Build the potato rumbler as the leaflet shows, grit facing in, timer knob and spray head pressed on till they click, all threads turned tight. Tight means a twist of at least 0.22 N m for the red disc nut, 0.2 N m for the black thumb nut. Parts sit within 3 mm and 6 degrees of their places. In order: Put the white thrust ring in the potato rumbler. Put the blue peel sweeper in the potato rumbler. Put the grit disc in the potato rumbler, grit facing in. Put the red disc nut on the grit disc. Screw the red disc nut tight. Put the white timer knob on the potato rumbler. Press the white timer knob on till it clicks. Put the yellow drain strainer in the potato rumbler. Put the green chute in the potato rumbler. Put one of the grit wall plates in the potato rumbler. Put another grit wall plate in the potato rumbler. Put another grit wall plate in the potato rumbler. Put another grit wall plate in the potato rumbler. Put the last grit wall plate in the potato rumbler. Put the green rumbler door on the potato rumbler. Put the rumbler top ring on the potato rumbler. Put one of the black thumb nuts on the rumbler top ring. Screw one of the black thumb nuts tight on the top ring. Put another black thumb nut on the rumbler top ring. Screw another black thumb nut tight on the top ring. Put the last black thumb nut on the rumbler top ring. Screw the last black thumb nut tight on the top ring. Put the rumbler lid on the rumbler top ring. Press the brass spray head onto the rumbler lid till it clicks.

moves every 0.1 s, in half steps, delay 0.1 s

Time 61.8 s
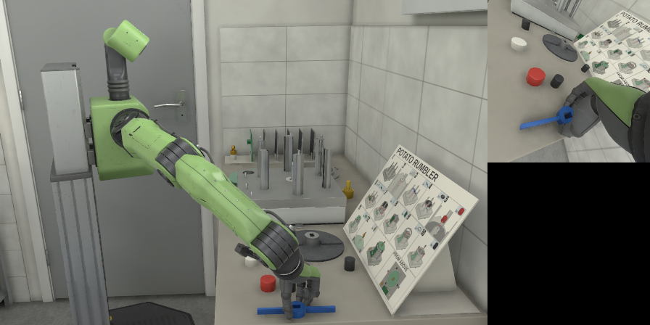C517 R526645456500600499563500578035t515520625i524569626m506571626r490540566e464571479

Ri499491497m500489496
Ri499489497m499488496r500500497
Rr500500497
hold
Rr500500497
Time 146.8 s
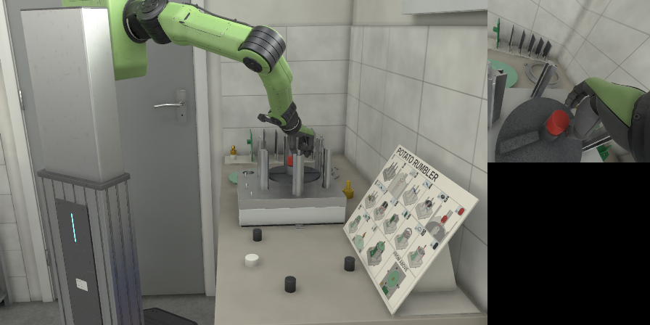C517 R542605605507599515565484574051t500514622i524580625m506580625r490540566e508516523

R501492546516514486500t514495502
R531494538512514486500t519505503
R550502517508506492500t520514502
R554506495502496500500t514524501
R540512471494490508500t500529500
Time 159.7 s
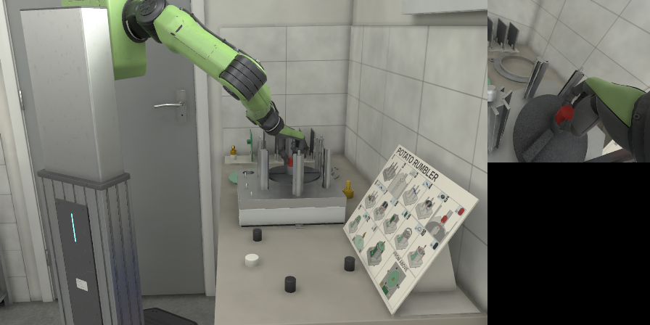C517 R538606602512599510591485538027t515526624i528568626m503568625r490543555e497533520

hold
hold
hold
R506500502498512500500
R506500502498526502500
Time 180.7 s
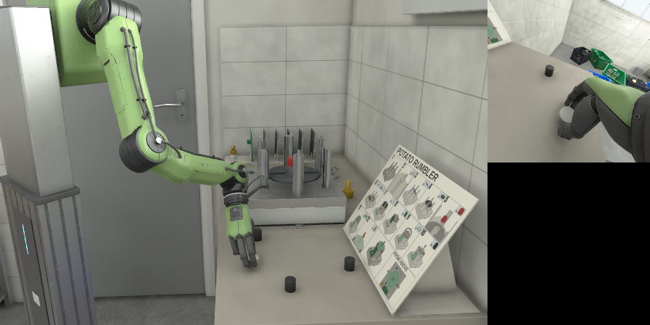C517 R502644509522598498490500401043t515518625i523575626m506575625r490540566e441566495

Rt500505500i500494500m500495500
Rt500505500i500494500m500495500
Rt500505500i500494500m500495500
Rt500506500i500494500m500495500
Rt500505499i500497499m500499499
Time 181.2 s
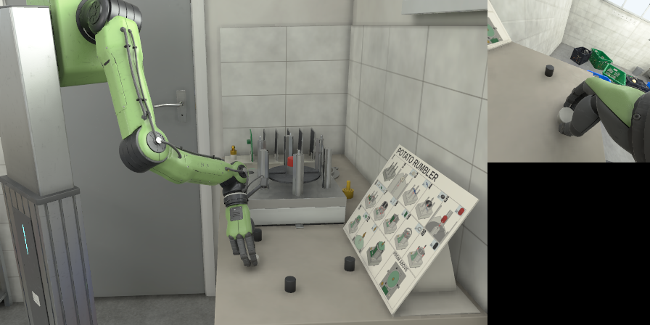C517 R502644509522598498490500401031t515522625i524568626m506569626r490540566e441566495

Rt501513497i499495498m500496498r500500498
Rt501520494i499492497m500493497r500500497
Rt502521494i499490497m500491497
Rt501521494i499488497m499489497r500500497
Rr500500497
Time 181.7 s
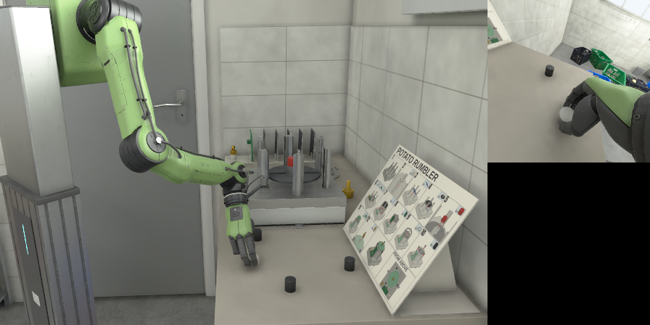C517 R502644509522598498490500400029t515525624i524568625m506569625r490540563e441566495

hold
Rt502520494r500500497
hold
R500496500500496500500
R500486500500490500500r500501498
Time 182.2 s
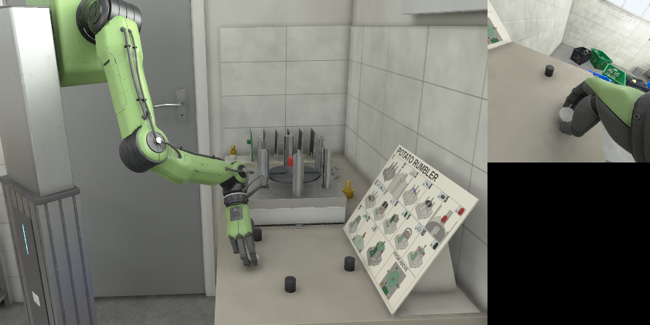C517 R502644509522598498490500400029t515524624i524568625m506568625r490541559e441566495

R500472498500482500500
R500460498500474498500
R498460500500472500500r500501499
R498468500500474500500
R500480500500484500500
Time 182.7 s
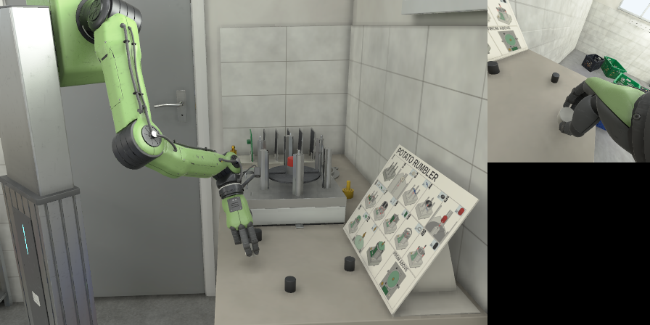C517 R502636509522597503512500401029t515524624i524568625m506568625r490542557e440560485

R500490500
R500498502500498500500
hold
hold
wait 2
R500500498
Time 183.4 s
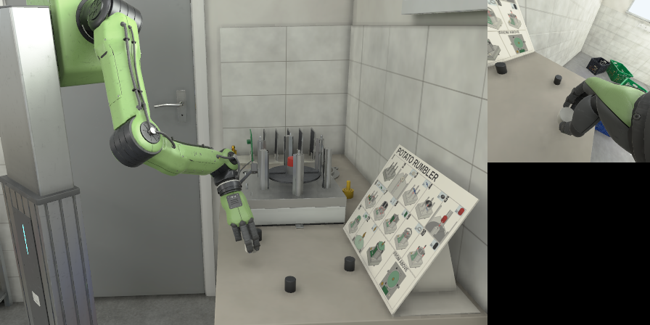C517 R502635509522597503515500401029t515524624i524568625m506568625r490542556e440559484

hold
hold
hold
R506494520502488502500
R515486542504474506500
R523476570506456508500
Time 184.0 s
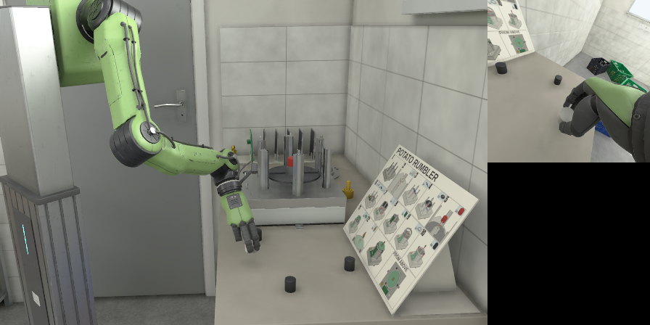C517 R503634511521598506520501402029t515524624i524568625m506568625r490542556e441559484

R527468588508442508500
R527462594506436506500
R523458592504436504500
R515456590502436502500
R509456588502434500500
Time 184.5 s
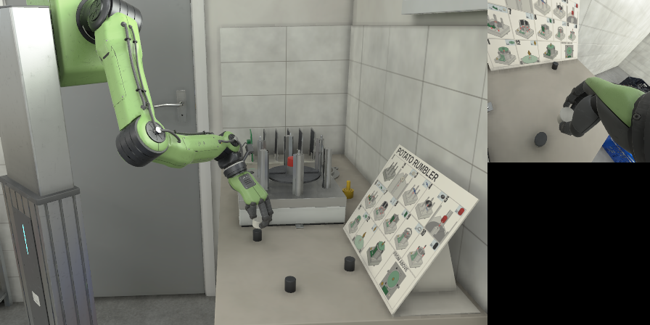C517 R509625534509598518566508426029t515524624i524568625m506568625r490542556e444560486

R499464586500436498500
R491472588500436496500
R483484590500436496500
R479494590500438494500
R481498578500448494500
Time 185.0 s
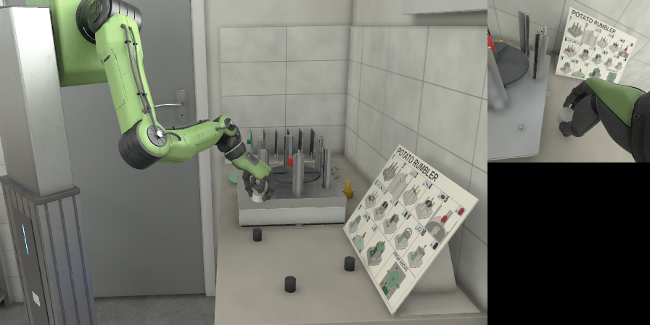C517 R507617557500598520597506475029t515524624i524568625m506568625r490542556e441565492

R485500560500462494500
R489502544500472496500
R490502536500478496500
R492500528500484496500t501520495i498488497m501490496r500501499
R494500520500490498500
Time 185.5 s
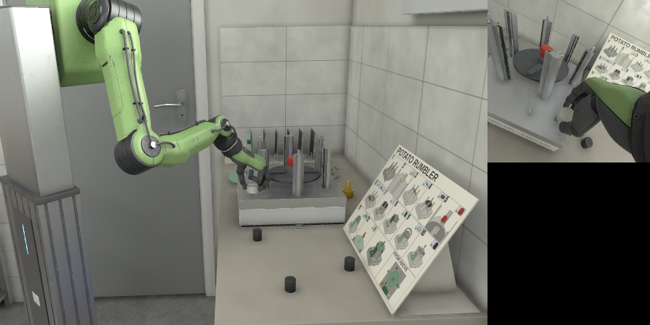C517 R504617570498598519600501504029t515524624i524568625m506568625r490542556e437570499

R496500510500494498500
hold
hold
hold
R500500502506508502500
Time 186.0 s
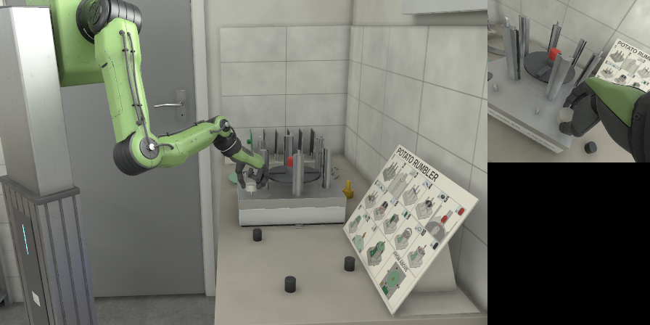C517 R503617572499598519600500508029t515524625i524567625m507568625r490543556e436570499

R502500504510516504500
R502500504508512504500
R500500502
hold
hold
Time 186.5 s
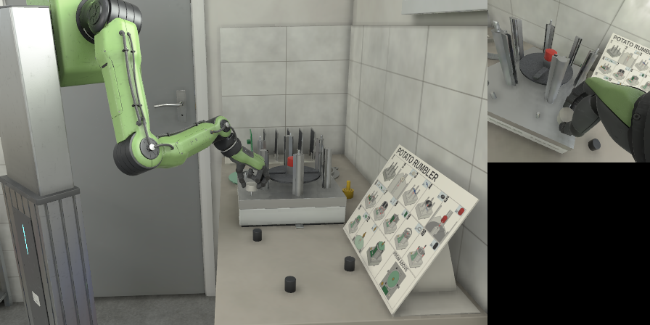C517 R504617573498597524600502501029t515524625i524567625m507568625r490543556e436570500

R500504500t502522494
R500514500e500514502
R500524500e502526500
R500522500e502528500
R500510500
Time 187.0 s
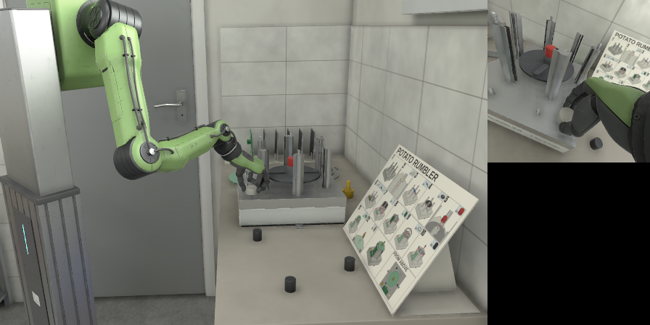C517 R504621573498597524600502501029t515524625i524567625m507568625r490543556e436573500

hold
hold
hold
Rt502520494i498489497
Rt501510498i499495499m500496499
Rt500499500i500501500m500501500
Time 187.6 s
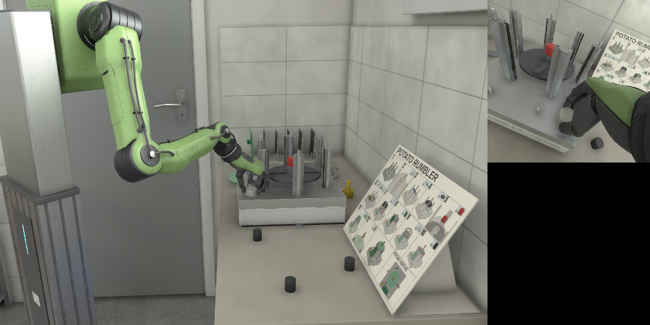C517 R504621573498597524600502501029t516524624i524567625m507568625r490543556e436575499

Rt500498500i500502500m500502500
Rt500497500i500503500m500503500
Rt500497500i500503500m500503500
Rt500493500i500508500m500507500r500499503
Rt500495500r500497506
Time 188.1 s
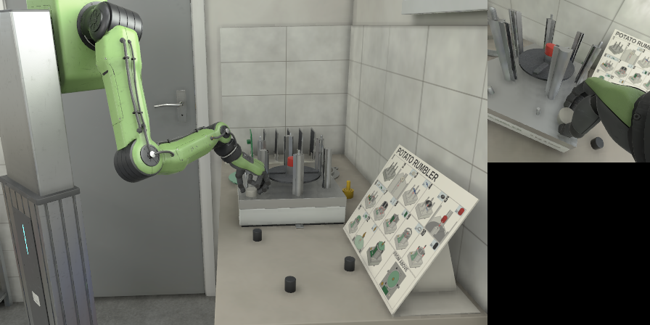C517 R504621573498597524600502501039t515519625i524572626m507573625r490543556e436575499

Rt500497500r500497507
Rm499502500r500498506
Rr500500504
R500492500500502500500t500501500r500500503
R500478500500504500500
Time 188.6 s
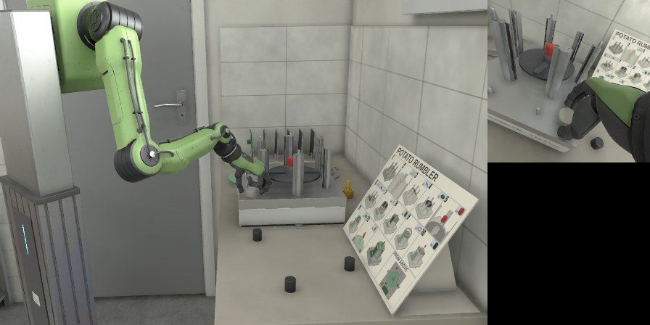C517 R503621573498597524600502501047t515516625i524577626m506577625r490540565e436575499

R500472500500506500500
R500476500
R504486500500504500500
R510496500500504500500
R520502500500506500500
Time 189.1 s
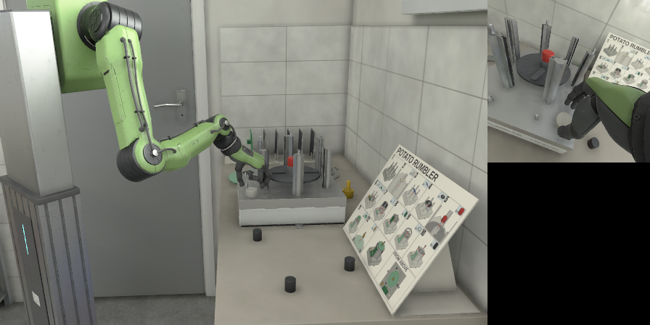C517 R504616572499597524600502497046t515516625i524577626m506578625r490540566e439574499

R528506498500508500500
R528504498500508500500
R522502498500506500500
R514500498500504500500
R506500498
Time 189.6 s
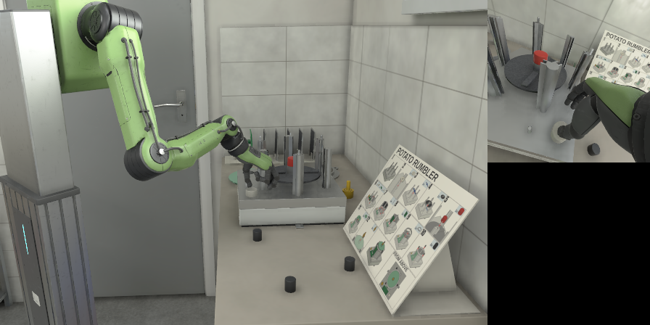C517 R510617572501597524600502491046t515516625i524577626m506578625r490540566e442574501

hold
hold
R500512500500498500500
R500524502500496502500
R500520502
Rt501499500
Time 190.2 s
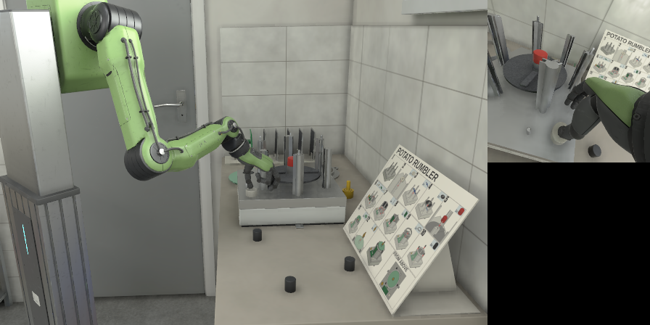C517 R510618573500597524600502492045t513518624i524577626m506578625r490540566e441575503

hold
Rt503495501
Rt504494502
Rt505493502
R512522486t506492503
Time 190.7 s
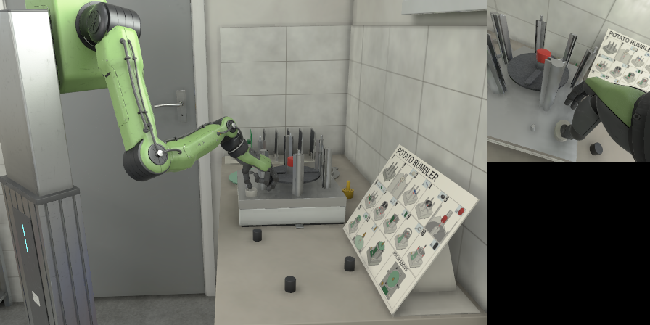C517 R509618573499597524600502493042t512521623i524577626m506578625r490540566e441575503

R512526484t506490503
R512526482t507489503
Rt508487502
Rt508484502
Rt508482502
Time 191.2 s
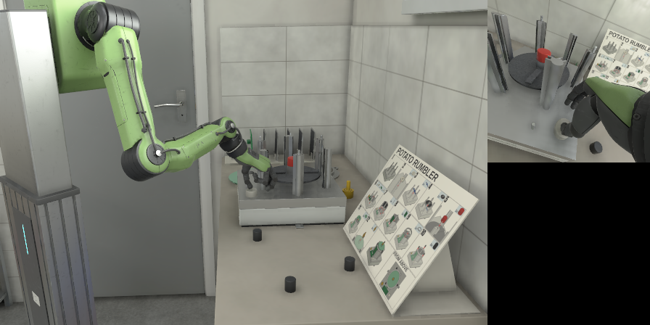C517 R508618573500597524600502493039t513524623i524577626m506578625r490540566e441575503

Rt509481502
R516514484500504500500t509480502
R516500484500508500500t509478502
R516476488500510498500t509477502
R512454490500512498500t504483500
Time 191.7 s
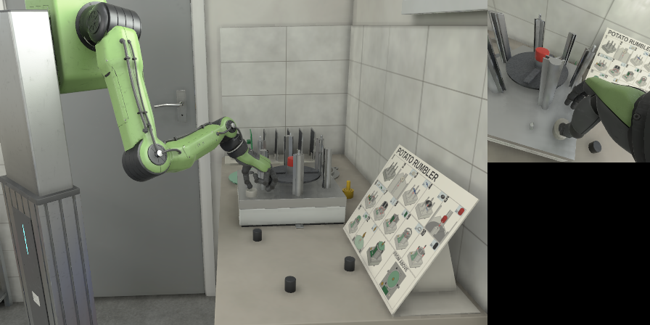C517 R509618572499597524599503490053t520510625i524577626m506578625r490540566e442575502

R506446492500512496500t496504500
R502460492500510498500t493512500
R500480496t494514500
R502494500t497509499
hold
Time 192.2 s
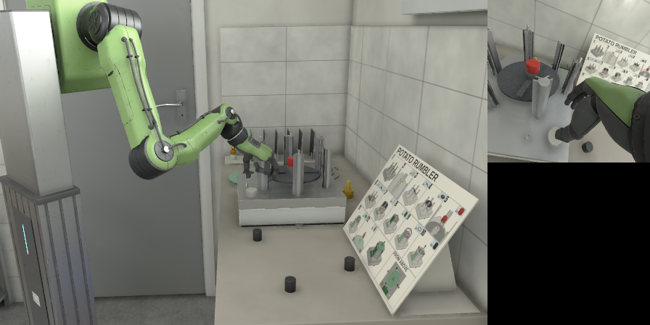C517 R510609571502597524598502483049t516514625i524577626m506578625r490540566e445573501

hold
R520502492496506502500t499503500i500495500m500496500
R546504481490516504500t499504500m500495500
R574504469484526506500i500494500m500495500
R593504459480536508500t500504500i500495500m500495500
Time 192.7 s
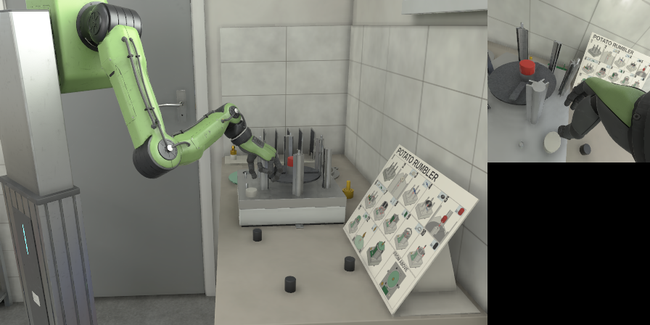C517 R516610568502598519597503475039t515519624i524573626m506574625r490540566e451573505

R601500453482542508500t500504500m500496500
R603494447484544508500t500504500
R601488443486546508500t500504499i499497499m500498499
R601484441490546508500t501513497i499493498m500493498r500501498
R599480439494548508500t500503500i500498500m500498500r500501500
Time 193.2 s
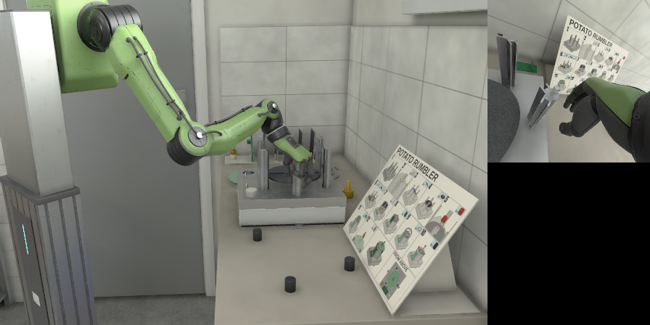C517 R542609555498600505580505440028t515525624i524567625m506569625r490540566e471566519

R595478435496550508500t501509498i500497499m500496499r500500498
R591474429500552506500t499494501i500504501m500504501r500499502
R585468425504552504500t500495501i500504501
R577462421508550504500
R561460423512548502500t500497501
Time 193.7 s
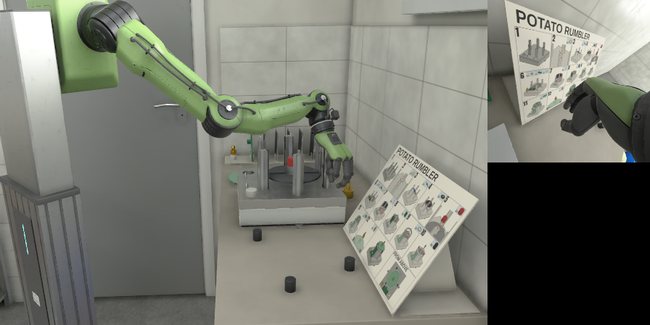C517 R566603538493599508545510411026t515527624i524568625m506568625r490540566e490548531

R541466437512540500500
R521476456510528500500
R508486478504514500500
R502494492
hold
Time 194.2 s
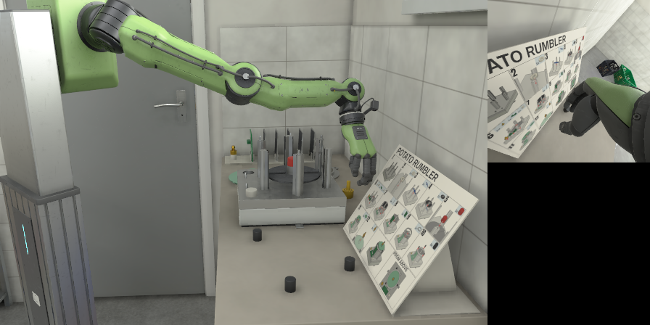C517 R574596527495598517520518404029t515525624i524569626m506569625r490540566e498535533

hold
R500500498500500500500 B502500504
B506500514
R500500502 B511500528
R500502508 B517501541
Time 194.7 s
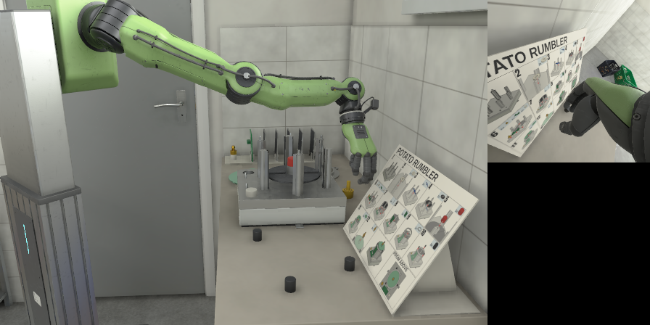C517 R576596533494598517523518405029t515525624i524569626m506569625r490540566e500535540

R500502510 B522501551
B526501558
B528501564
R498498500 B529501569
R498498502 B529501570
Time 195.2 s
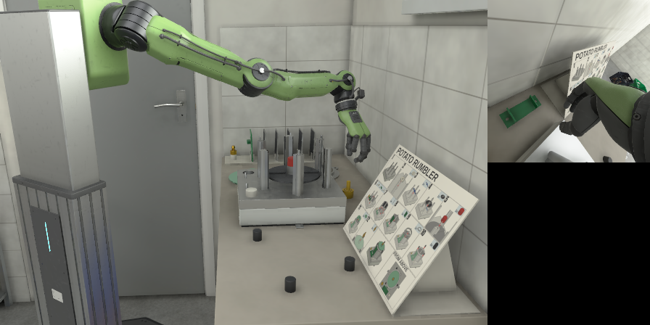C517 R583596589491598515544518412029t515525624i524569626m506569625r490540566e508535581

B527501567
B525501561
B521501553
R500498496 B516500541
B510500528
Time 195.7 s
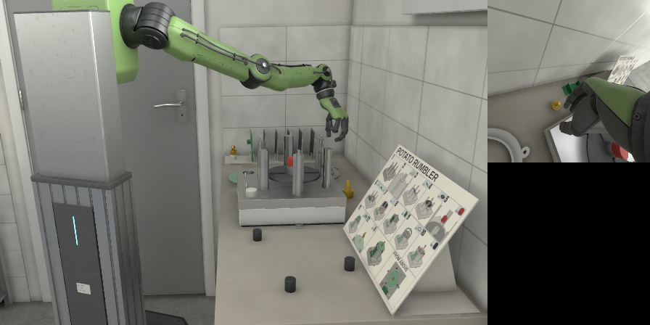C517 R577596646487598513563518425029t515525624i524569626m506569625r490540566e507536617

R502498494 B505500515
R502498492
hold
hold
hold
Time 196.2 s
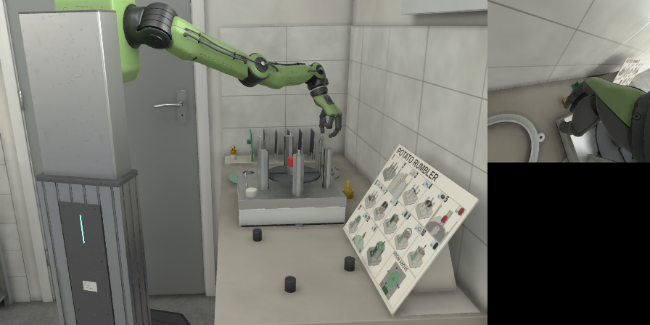C517 R576596653487598512566518427029t515525624i524569626m506569625r490540566e506535621

hold
hold
R500500500
hold
hold
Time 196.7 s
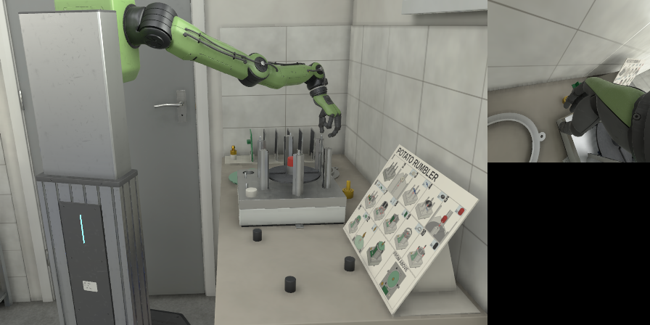C517 R576596654487598512566518427029t515525624i524569626m506569625r490540566e506535621

R508506482498502498500
R519514458494504496500
R531522430492508492500
R539526411490510490500
R541526399488510488500
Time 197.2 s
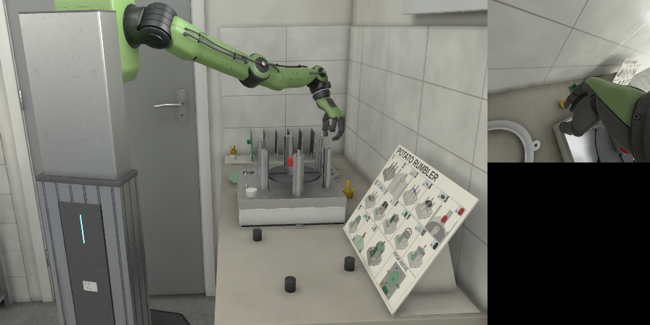C517 R579599646490599509564514425029t515525624i524569626m506569625r490540566e507536618

R539522401488508488500
R531514418490506490500
R521508440492504492500
R510504468
hold
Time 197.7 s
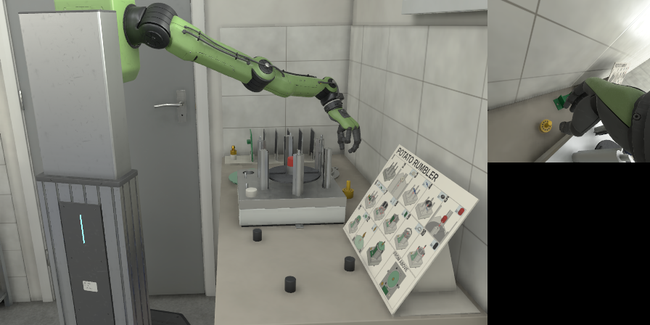C517 R589604624499600501560501420029t515525624i524569626m506569625r490540566e510538609

hold
hold
hold
hold
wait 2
R498504500
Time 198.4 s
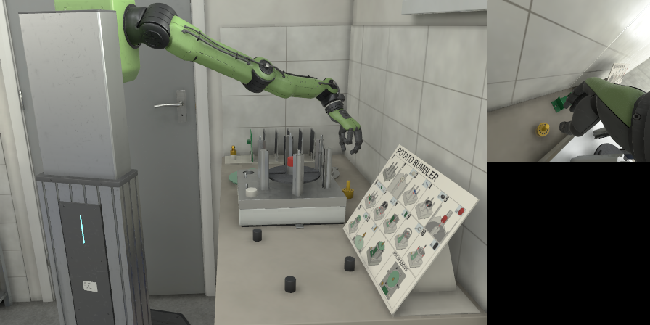C517 R589604622500600500560500420029t515525624i524569626m506569625r490540566e510538608

R498514500500500500500e500516500
R500532500e500532500
R500546500e500546500
R502556500e498548502
R500554500e498548502
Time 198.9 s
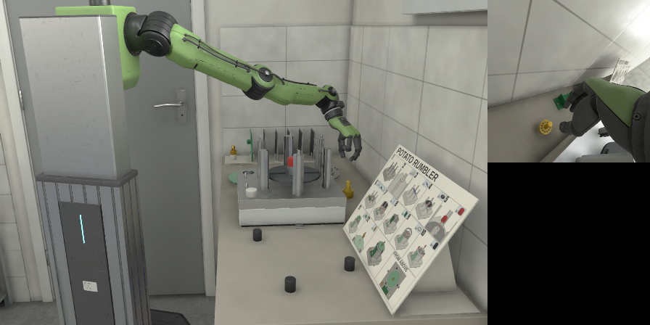C517 R589614622500600500560500420029t515525624i524569626m506569625r490540566e510546608

R500548502e500546500
R500544502e500546500
R500540500e500544500
R502530500e502540498
hold
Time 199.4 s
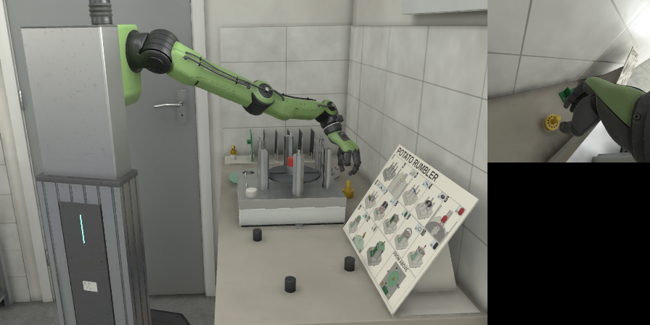C517 R589624622500600500560500420029t515525624i524569626m506569625r490540566e510556608

hold
hold
hold
R498502500
hold
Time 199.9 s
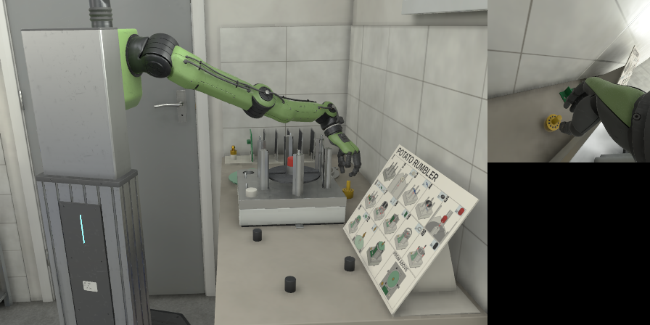C517 R589625622500600500560500420029t515525624i524569626m506569625r490540566e510559608

R500508500500496500500
R502514500500492500500
R502522502500488500500
R502528502500486500500
R502534502500484500500
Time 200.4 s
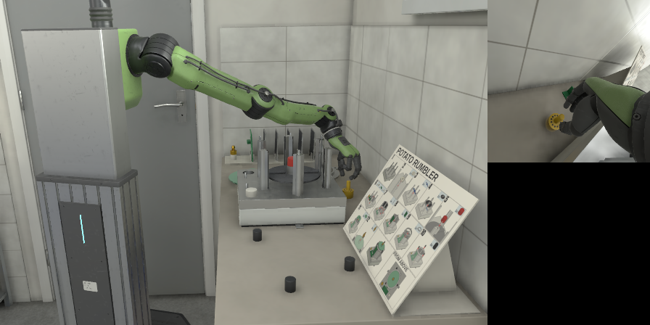C517 R590629623500600500566500425029t515525624i524569626m506569625r490540566e510560608

R502532500500484500500
R500528500500488500500
R500520500500492500500
R500510500
hold
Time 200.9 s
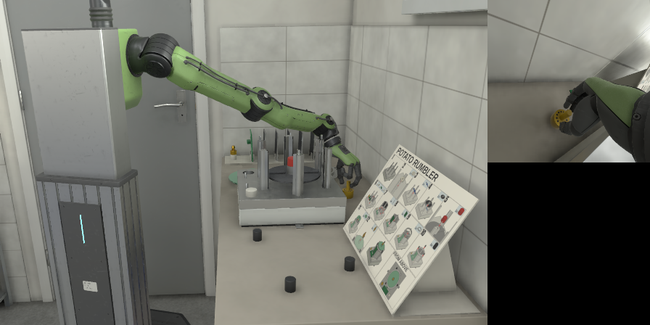C517 R590636622500600500573500431029t515525624i524569626m506569625r490540566e509562608

hold
R500500500500500500500t500506500i500494500m500496500
hold
Ri500494500m500496500
Rt500505500i500494500m500496500
Rt500504500i500494500m500496500
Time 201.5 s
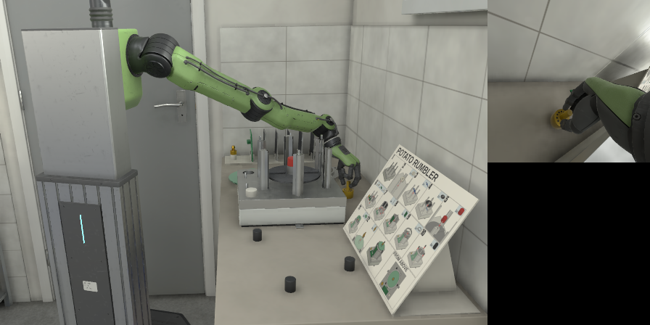C517 R590636622500600500573500431017t515531624i524562626m506564625r490540566e509562608

Rt500504500i500493500m500496500
Rt500505500i500493499m500496500
Rt500505500i500493499m500496500
Rt500500499i500499499m500495500
Rt500499499m500498500
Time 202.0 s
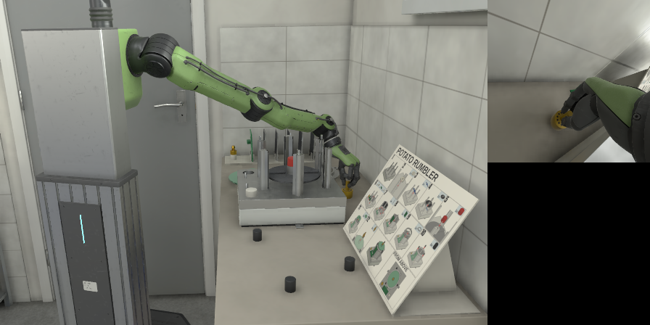C517 R590636622500600500573500431007t515534625i524555626m506558625r490540566e509562608

Rt501510497i498495498m500498498r500501499
Rt502518495i498492498m500496498r500500497
Rt502519494i498491497m500495497
Rt502516495m500494497r500500497
Rm500493497r500500497
